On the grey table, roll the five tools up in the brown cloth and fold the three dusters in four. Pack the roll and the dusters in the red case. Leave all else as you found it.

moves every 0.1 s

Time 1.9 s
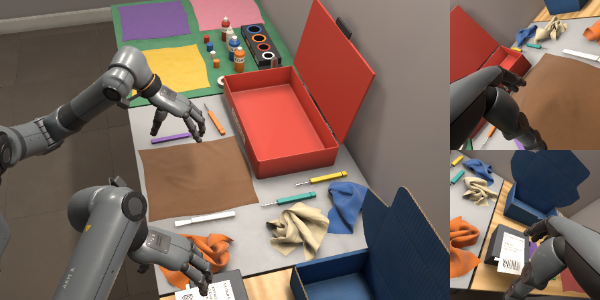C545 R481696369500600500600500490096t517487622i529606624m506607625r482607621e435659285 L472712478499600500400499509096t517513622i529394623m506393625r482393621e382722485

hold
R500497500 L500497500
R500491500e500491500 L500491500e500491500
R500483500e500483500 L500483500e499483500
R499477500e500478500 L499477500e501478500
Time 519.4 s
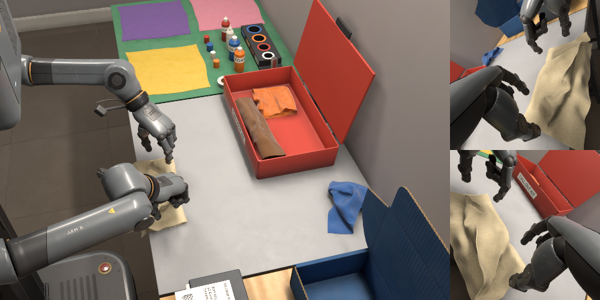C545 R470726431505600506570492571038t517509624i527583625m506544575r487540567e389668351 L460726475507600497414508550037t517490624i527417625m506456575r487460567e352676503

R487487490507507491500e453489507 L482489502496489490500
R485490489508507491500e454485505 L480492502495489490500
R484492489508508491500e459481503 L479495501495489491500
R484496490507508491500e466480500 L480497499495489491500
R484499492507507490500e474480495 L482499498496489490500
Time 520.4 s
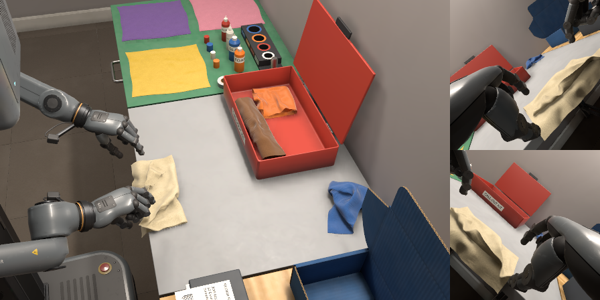C545 R454723422543587524575451544038t517509624i527583625m506544575r487540567e364650344 L441725474546589494413547514037t517490624i527417625m506456575r487460567e322659509

R485509495506507489500e512498488 L485510498498490487500
R487510495506507489500e513504494 L487510498498490488500
R489511495506507489500e512509499 L489511497499491488500
R492515496505507489500e512514505 L492514497500492487500
R495518498504506489500 L494517497500493486500
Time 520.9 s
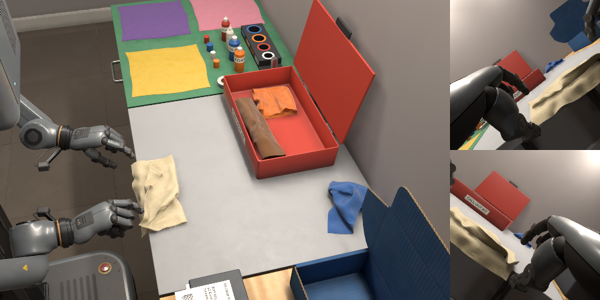C545 R448730419565572525567430526038t517509624i527583625m506544575r487540567e371653341 L434731473569573503427569497037t517490624i527417625m506456575r487460567e326660513

R497520499504505490500e512520515 L496518498500494488500e520516495
R497521500503505491500e514520515 L498518498500495490500e522516497
R498516500502504494500 L499514499501496493500e518513497
R500510500501502497500 L499508499501498496500e511508498
R500505500 L499503500500499498500e505503499
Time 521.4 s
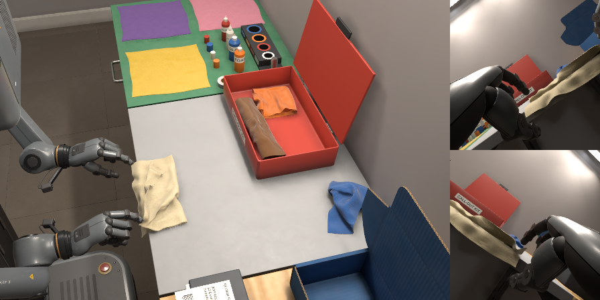C545 R447738419575562524559421519038t517509624i527583625m506544575r487540567e376662348 L433738472578562509439579494037t517490624i527417625m506456575r487460567e335667511

R500501500500500499500 L500501500
hold
hold
R499501500t500503500i500497500 L499501500500500499500t500497500i500502500
R498503500501500499500t500509500i499492500 L498502500500500498500t500491500i499508500
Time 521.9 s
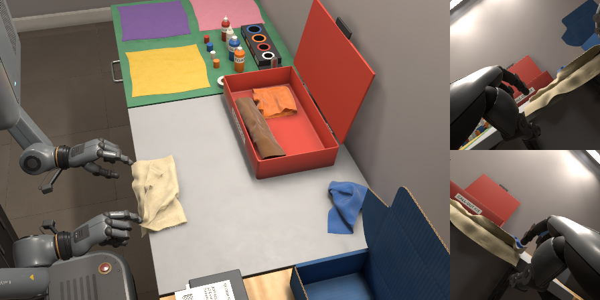C545 R447738419575561524558421518036t517511624i527582625m506544575r487540567e376662349 L433738472579560509440580493035t517489624i527418625m506456575r487460567e336668511

R497505500501500496500t500512500i499488500 L498505500501499496500t500488500i499511500
R497507501502500494500t500510500i499489500e511510508 L497507501501499494500t500490500i499511500e512507498
R497509501502500492500t500507500i500494500e517513510 L497508502501499493500t500498500i499506500e517509501
R497510501502500492500t500501500i500497500e518514512 L497508502501499492500t500498500i500503500e521510499
R498508501503500492500t500498500i500498500e518513514 L498508501501499491500t500499499i500504499e522510496
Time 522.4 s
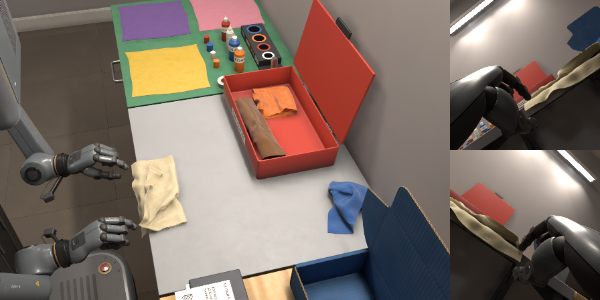C545 R445742420583550526547413515018t517522624i526569625m506544575r487540567e382667354 L432742473586549511451587494019t517479624i526430625m506456575r487460567e343672510

R498507501503500491500t500503499i499493499m500500499r500500499e515513517 L498507501501499491500t500494498i499507498m500500498r500500498e520510491
R499506501502501491500t500502500i500500499m500500501r500499500e513512518 L499506501501499491500t500498500i500499500m500500499r500499500e519509489
R500504501502500493500i500502500r500499500e513510516 L500504500501499492500i500497501m500500501r500500501e519508490
R505502502502500496500r500500501e512506509 L505502501501499495500m500500501r500500501e515505495
R509501503r500501500e510504504 L509501502i500499500e510503500
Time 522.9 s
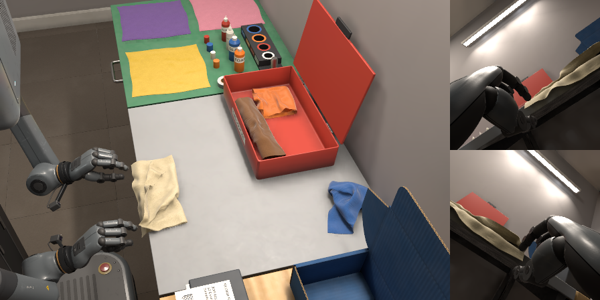C545 R447744420588537528536407511017t517523624i526569625m506544576r487540567e390673362 L433744474592537513463593495016t517476624i526431625m506456575r487460567e354676506

R511501503m500500499 L510501502
R511500502 L510500503
R510499502 L511499503
R510498502 L511498503
R509497502 L509497502
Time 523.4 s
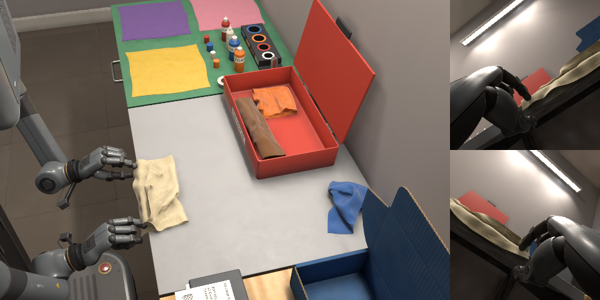C545 R452743422588537528536407511017t517523624i526569625m506544575r487541567e393674362 L438743475592537513463593495017t517476624i526431625m506456575r487460567e357677507

R508497502 L507497502
R507498502 L507498502
R505499501
Ri500499500 L502500501
hold
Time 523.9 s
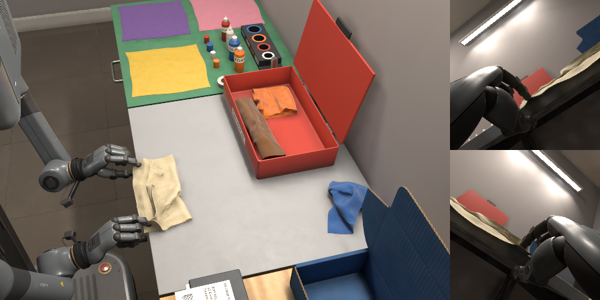C545 R454743422588538528536407511017t517523624i526570625m506544575r487541567e394674361 L441742476592537514463593495017t517476624i526430625m506456575r487460567e357677508

hold
Ri500498500
hold
Rt500503500i500496500 Lt500497500i500502500
R499499499499500501500t500506500i500493500 L499500500500500502500t500494500i499505500
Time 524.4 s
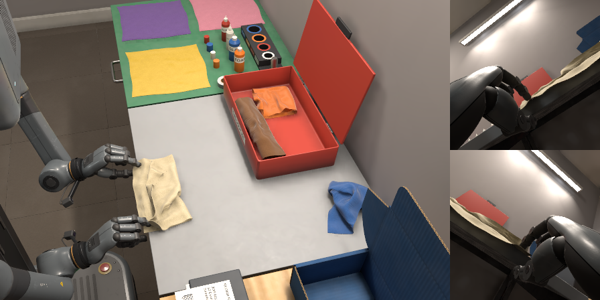C545 R454742422588538528536407511015t517525624i525569626m506544575r487541567e394674361 L441742476592538514463593495015t517475624i526431625m506456575r487460567e357676508

R498498499498500503500 L498499500499500504500
R498498499498500505500t500505500i499492499 L498498500499500505500t500495500i499506500
R498498499499500505500t500505500i500497499 L499497500499500504500t500495500i499507500
R499498500499500505500t500505500i500497499 L499497500500500504500t500495500i500503499
R499497500498500504500t500505500 L499497499500500505500t500495500
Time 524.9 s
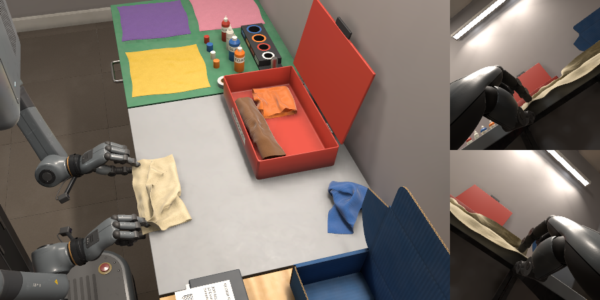C545 R453741422585546526544411514005t517533624i525565625m506544575r487541567e392671356 L440741476588545513455589494005t517467624i525434625m506456575r487460567e353675512

R499497500499500504500t500505500 L499497499499500505500t500495500
R499496500499500504500t500505500 L499497499499500504500t500495500
R499496500498499504500t500505500 L500496499499500504500t500495500
R499497500499500504500t500505500 L500496499499500504500t500495500
R501497500500500503500t500505500 L500497499500500503500t500495500
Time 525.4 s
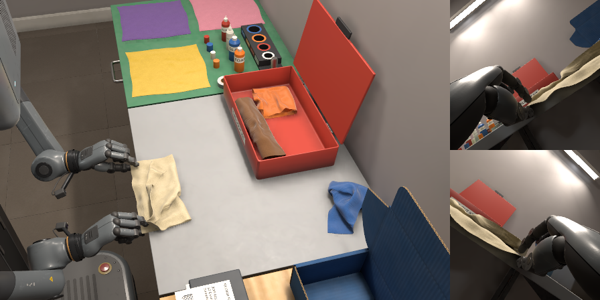C545 R453740422581553526550415516000t517540624i525564625m506544575r487541567e389668351 L439740475584553512448585492000t517459624i525435625m506456575r487460567e348672514

R502497501500500501500t500505500 L501498500t500495500
R501498501t500505500i500498500 L502498500t500497499i500501500
R501498501t500505498i499494499r500500499 L502498500t501495498i500506499m500500499r500500499
Rt500508496i499489497m500500497r500500497 L501498500t500498500i500503500m500500501r500500499
Rt501509496i499489497 Li500503501m500500501r500501500
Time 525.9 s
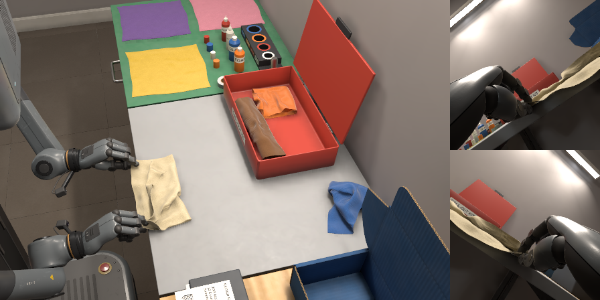C545 R453739422581553526551415516000t517546623i525559624m506544573r487541565e389668351 L440739475584553513447585492000t517454624i525438625m506456575r487460566e348672515

R500500500m500500497r500500497 Li500503500r500500501
Rm500500497r500500497 L500500500i500505500
Rm500500497r500500497 Li500506500
Rm500500497r500500497
Rm500500497r500500497 Li499507499
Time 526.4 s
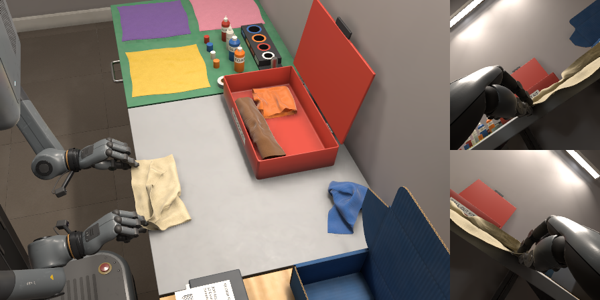C545 R453739422581553526551415516000t516546623i525558625m506544568r487541560e389668351 L440739475584553512448585492000t517456624i524442626m506456575r487460567e348672515

Rm500500497 Li499508498
Rm500500497r500501498 Li499507499
Rm500500497r500501498 Lt501493498i499507498m500500499r500500499
Rm500501498 Lt501488496i499511495m500501497r500500497
Rr500501499 Lt502485495i499514494
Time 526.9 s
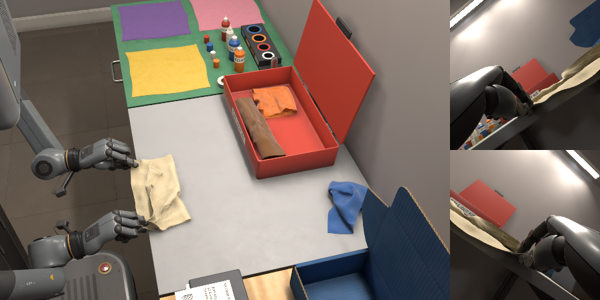C545 R453739422581553526551415516000t516546623i525558625m506544564r487542557e389668351 L440739475584553512448585492000t516456624i524445626m506457574r487460565e348672515

Rm500501499 Lm500500497r500500497
R500499500 L500500500m500500497r500500497
R499497500 L500498500m500500497r500500497
R499495500 L499495500m500500497r500500497
R499491500 L499490500m500500497r500500497
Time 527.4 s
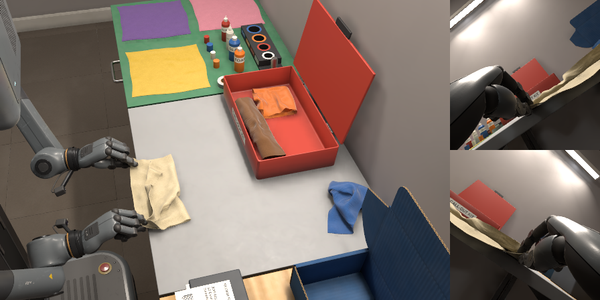C545 R453737422581553526551415516000t516546623i525558625m506545563r486542557e389667350 L440737475584553513447585492000t516455624i524445626m506456569r487460561e347672516

R499487500499500502500 L499486500500500501500m500500497
R501484500499500504500e491489487 L500484500499500504500m500500497r500499497
R502483500499500505500 L502484501499500506500m500500497
R503485500498500505500 L503485501499500505500m500500497
R503488501499500504500 L503488501499500504500r500499499
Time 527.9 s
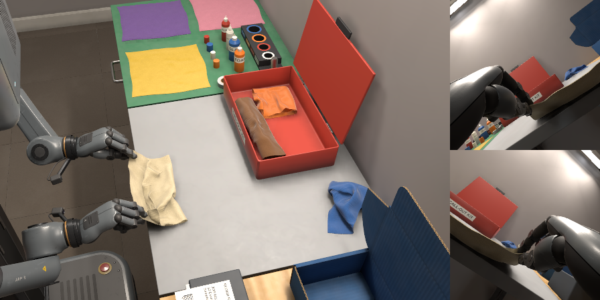C545 R454729422576560524557420518000t516546623i525558625m506545563r486542557e385662343 L440729475579560512441580491000t516455624i524445626m506456565r487459557e341668520

R503492501500500502500 L503492501m500499498
R502496500500500501500 L501496501500500501500r500499499
R501498500
Ri499491497
hold
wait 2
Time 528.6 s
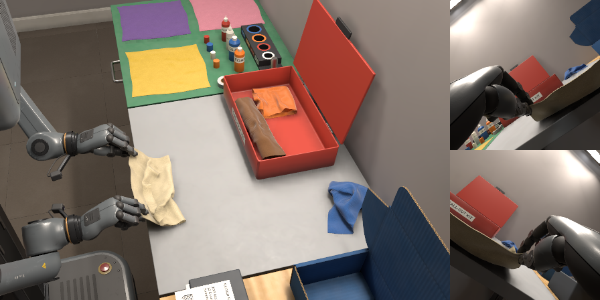C545 R454727423575561524559421518000t516546623i525558625m506545563r486542557e385660342 L441727475578561511439579491000t516455624i524445626m506455564r486457556e340667521

R502496501499500501500 L503496500500500501500
R505492501499500502500 L505492501500500503500
R510486501499500504500 L509486503500500504500e492494501
R515480502498500506500 L514479504499500506500
R517474504498500508500 L517474505499500508500
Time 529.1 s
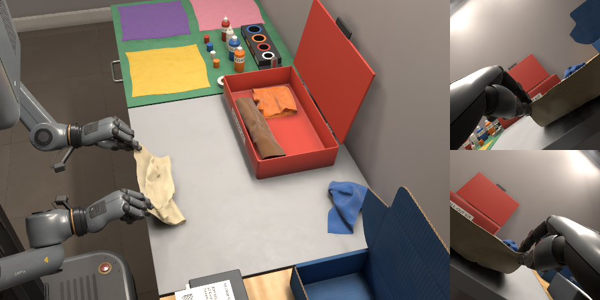C545 R458722423571566522563425520000t516546623i525558625m506545563r486542557e384657339 L445721476574566511434575490000t516455624i524445626m506455564r486457556e337664521

R520470504497500508500 L519470506499500508500
R521469505497500508500 L520469506499500509500
R520469505497500509500e484498505 L521469505499500509500
R520469505497500510500 L521469505498500509500
R521469505497501509500 L520468505498500510500
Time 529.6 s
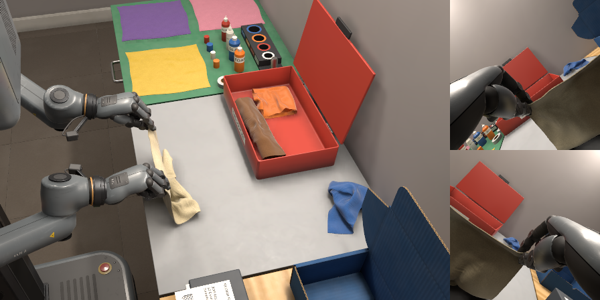C545 R469705426558579518576439524000t516546623i525558625m506545563r486542557e377655340 L456705480561579509422562488000t515455624i524445626m506455564r486457556e331664514

R521469504497501509500e494511516 L521468506499500510500e504510473
R522469504497500509500e512512507 L522469506500499509500e519514492
R523471506497500510500e528514501 L522471506500500510500
R523472506497500510500e539514500 L523472506499500511500
R522472506497500510500 L522472505499500510500
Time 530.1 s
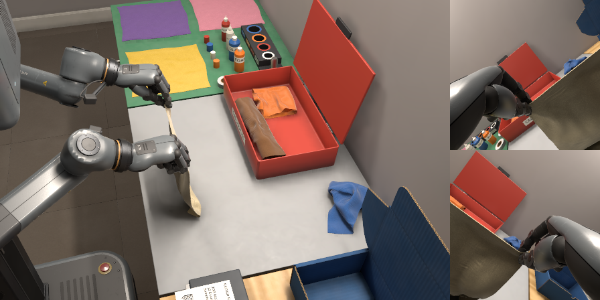C545 R481689429543589514585454526000t516546623i525558625m506545563r486542557e386662344 L467689483545589506412546487000t515455624i524445626m506455564r486457556e343671510

R521472505497500509500 L521472504499500509500
R519475505497500508500 L520474504499500509500
R517479505497500507500 L517478504500500507500
R512484504498500505500 L512484503500500505500
R507490502499500503500t502509497 L507490502500500503500
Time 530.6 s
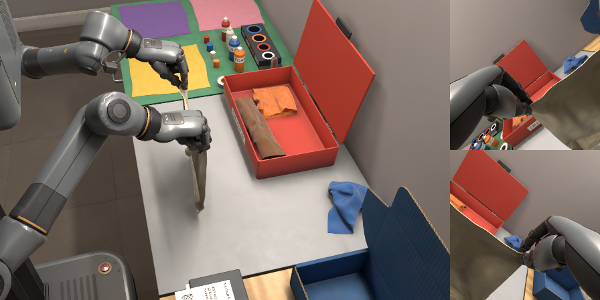C545 R491676432530595510590468529000t516547623i525558625m506545563r486542557e407668349 L477677485532595505406532486000t515455624i524445626m506455564r486457556e364677511

L503495501
hold
hold
R500500500
hold
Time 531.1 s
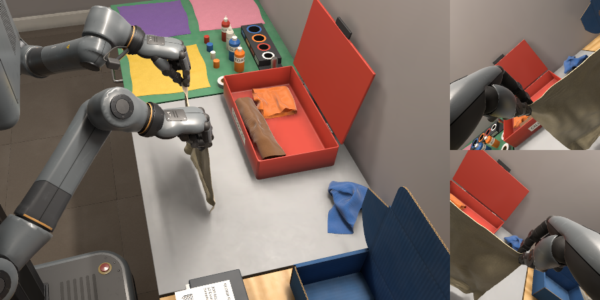C545 R491675432529595509591469529000t516547623i525559625m506545563r486542557e408668349 L478675485531595505406531486000t515455624i524445626m506455564r486457556e366677511

hold
hold
hold
hold
R502502500 L501502500
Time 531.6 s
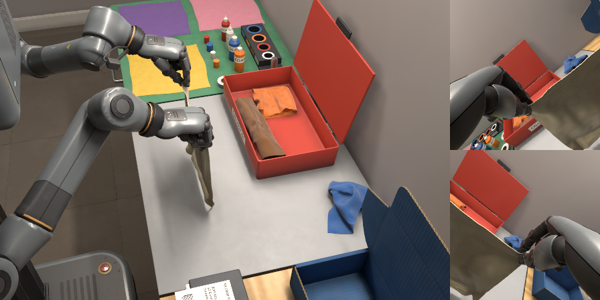C545 R491675432529595509591469529000t516547623i525559625m506545563r486542557e408668349 L478675485531595505406531486000t515455624i524445626m506455564r486457556e366677511

R504505501 L504505501
R508509502 L508509502
R511513503 L511513503
R515516504 L515516504
R517517504501500499500 L517517504500500499500
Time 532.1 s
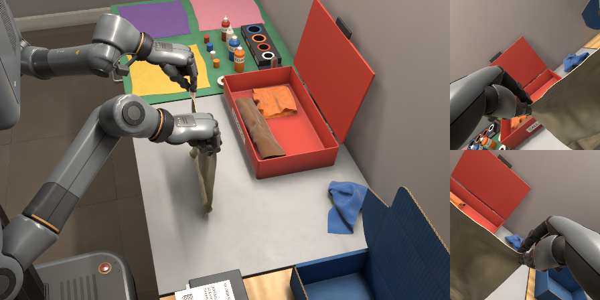C545 R496681433529595509591469529000t516547623i525559625m506545563r486542557e410669351 L482681486531595505406531486000t515455624i524445626m506455564r486457556e368677511

R518517504501500498500 L518516504500500498500
R519516505 L519516505
R519515505500500498500e511502505 L519516505500500498500
R519516504e510501505 L519516504
R518517504501500499500e507502507 L518517504500500499500
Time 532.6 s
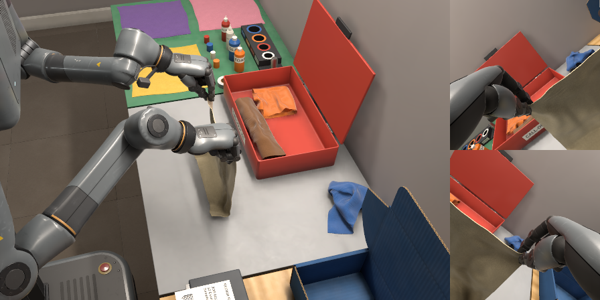C545 R507690436532594510590467529000t516547623i525559625m506545563r486542557e415670354 L493690489533594505407534487000t515455624i524445626m506455564r486457556e373678511

R517518504501500499500e506503508 L517518504500500498500
R516518504500500498500e506503508 L516518504
R516519504e506503508 L516518504500500499500
R516519504501500499500e507503509 L516519504500500498500
R516519504501500499500e506503509 L516519504
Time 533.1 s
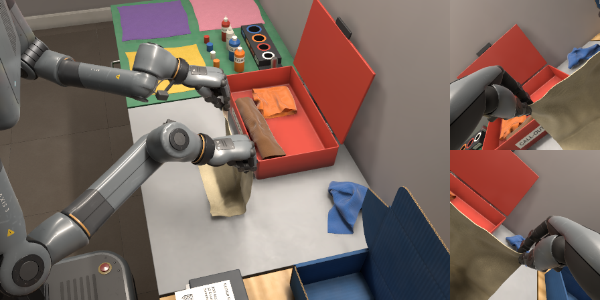C545 R516701438534594511589465528000t516547623i525559625m506545563r486542557e419672359 L503701491536593505408536487000t515455624i524445626m506455564r486457556e378678510

R514517504501500498500e505503509 L514517504500500499500
R511515503 L512514503
R507511502 L507511502500500499500
R505505501 L504506501
R502502500
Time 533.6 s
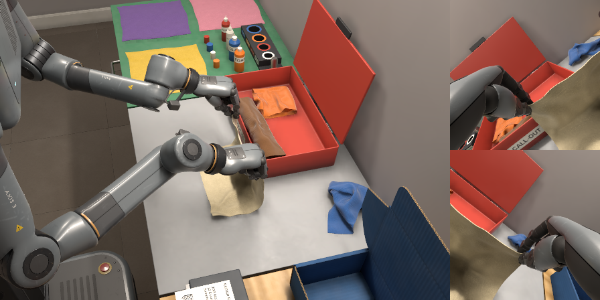C545 R522708440535593512589463528000t516547623i525559625m506545563r486542557e421673363 L508708493537593505408537487000t515455624i524445626m506455564r486457556e382678509

hold
L500500500
hold
hold
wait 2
R498500499500500499500 L497501499
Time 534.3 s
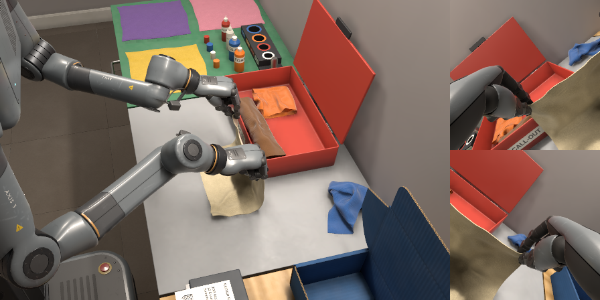C545 R522708440536593512588463528000t516547623i525559625m506545563r486542557e421673363 L508708493537593505408538487000t515455624i524445626m506455564r486457556e382678509

R495501499 L494502499501500499500
R490503498501500498500 L490503498501500498500
R486506497501500497500 L486505496500500497500
R483509495501500497500 L484508495500500496500
R482510495501500497500 L482511496501500496500e479501494
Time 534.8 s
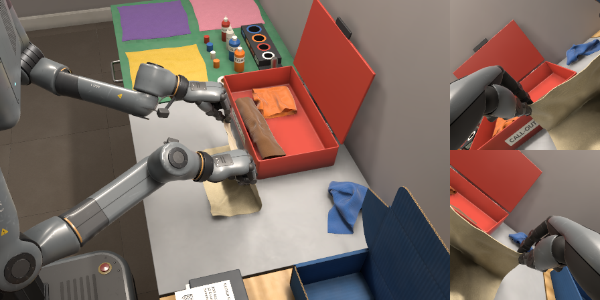C545 R515711438540591513587458528000t516547623i525558625m506545563r486542557e413674362 L502711491542591506410542487000t515455624i524445626m506455564r486457556e374679506

R483513496501500496500 L482513496501500497500e480500494
R484515496501500496500 L484515497500500497500e482500497
R485516496501500497500 L485516497500500496500e485499500
R486516496501500497500 L486516497500500496500e485499496
R486517496501501497500e478501509 L487517497500500497500e487499495
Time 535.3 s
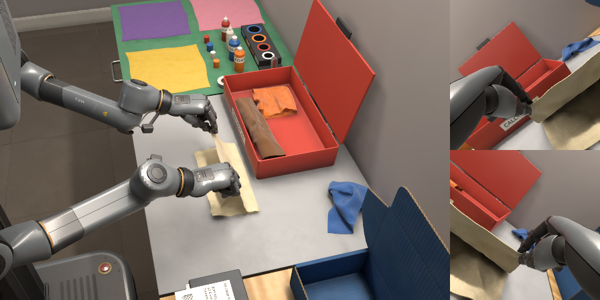C545 R507719436545588515584452526000t516547623i525558625m506545563r486542557e399675364 L493719489548588507413548487000t515455624i524445626m506455564r486457556e365678504

R487518497501500496500 L487518497500500497500e489499498
R488518497501500496500 L488519497501500497500e490499497
R489518497501500497500 L489518498501500497500
R491517498501500497500 L490517498500500497500
R492515498 L492516498500500497500
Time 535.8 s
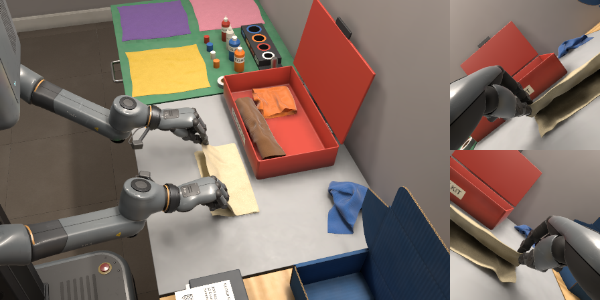C545 R501729434551585516581447525000t516547623i525558625m506545563r486542557e391676369 L487729488553585508416553488000t515455624i524445625m506455564r486457556e360678503

R495511498501500499500 L495511499
R498506499 L498506499
R499502500500499499500
L499500500
R500500500
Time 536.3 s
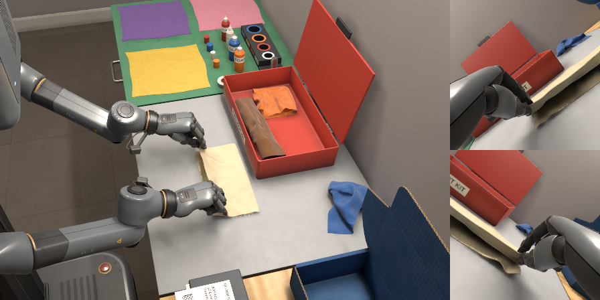C545 R500731434552584517580446525000t516547623i525558625m506545563r486542557e393675365 L486731487554584508417554488000t515455624i524445625m506455564r486457556e360677505

hold
hold
R499501500 L500501500
R499502500 L499503500
R498505499 L498504500
R497506499 L498505499
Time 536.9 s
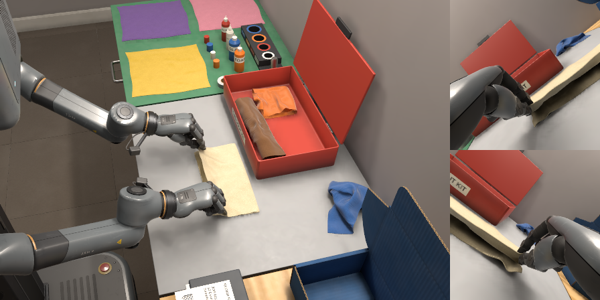C545 R499733434552584517580446526000t516547623i525558625m506545563r486542557e394675364 L485732487554584508417554488000t515455624i524445625m506455564r486457556e360677506

R498505499 L498505499
R499503500 L498504500
hold
hold
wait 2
Rt501506498i499493497m500500501 Lt502491497i499510496r500500501
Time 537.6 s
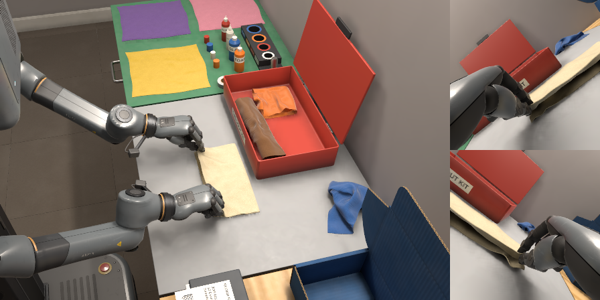C545 R499734434552584517580446526000t516547623i525558625m506545563r486542557e394674363 L485734487554584508417554488000t515455624i524445625m506455564r486457556e360677507

Rt501492501i500502499m500499505r500499504 Lt501505500i500498499m500501504r500501505
Rt501480501i501512500m500499510r500500507 Lt502519501i502485500m500503506r500503507
Rt501475501i501515501m500500508r500498509 Lt502521500i502481500m500501506r500501506
Rt500479500i501513501m500500506 Lt501522499i501483500m500500506r500500506
Rt500486499m500500503 Li501492500m500499506r500500504
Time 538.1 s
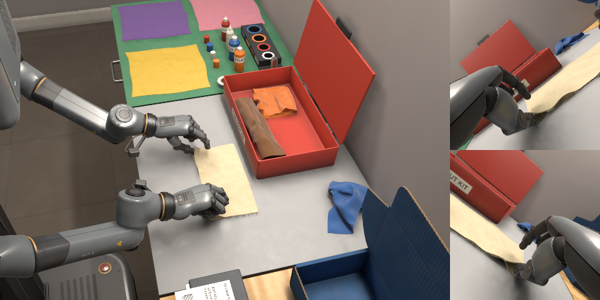C545 R499734434552584517580445525016t517526623i526573625m506544574r487540566e394674363 L485734487554584508417554488016t517474623i526426625m506457572r487459565e360677507

Rt499488500i500502500 Lt500513500i500498500
Rt499488501 Lt500512500
Rt499488501
Rt500488501 Lt499511501
Rt500488501 Lt499511501
R499503499t500487501 L499503500t499511501
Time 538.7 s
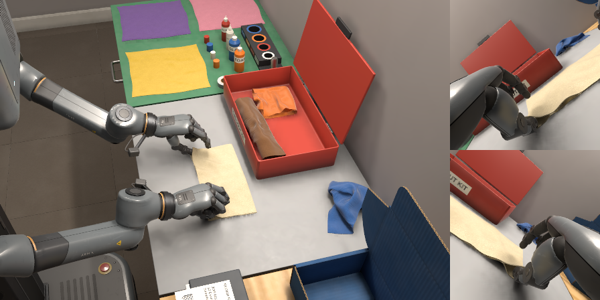C545 R499733434552584517580445525021t517522623i526574625m506544575r487540566e394674364 L485733487554584508417555488022t517479622i526426625m506456575r487460567e360677507

R498503499t499487501 L498503500t499511501
R497503499t499487501 L498503500
R496503499t499487501 L497503499t499511502
R495503498t499487501 L495502499
R493502498 L493502499t499511501
